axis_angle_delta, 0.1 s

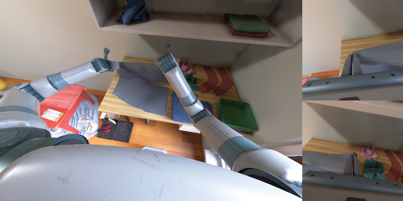R 725 10 1072, 82 0 -57, 0 -100 1, 4. L 745 383 986, 82 0 -58, 0 -100 0, 6. Base. Head 10 58. Camera 124 15 1516, 52 9 -85, 17 -98 0

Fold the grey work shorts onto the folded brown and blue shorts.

right position: -0.5 0.0 -0.5; rotation: -0.17 -0.95 -0.27 0.1; gripper: 0.2
left position: -0.4 0.0 0.0; rotation: -0.01 -0.97 0.24 0.2; gripper: 0.7
base: 0.0 0.0 0.0
